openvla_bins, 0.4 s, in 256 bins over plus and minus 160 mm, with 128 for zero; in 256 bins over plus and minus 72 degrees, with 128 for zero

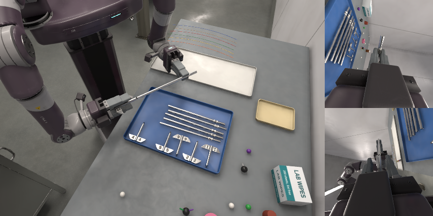R -121 -21 675, 87 -41 27, 1 57 82, 39. L 82 -124 742, 48 74 -46, 1 -53 -85, 9. Base. Camera 717, 0 -56 -83

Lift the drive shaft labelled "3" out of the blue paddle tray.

128 128 128 128 128 128 254 128 128 128 128 128 128 0 128 128 128
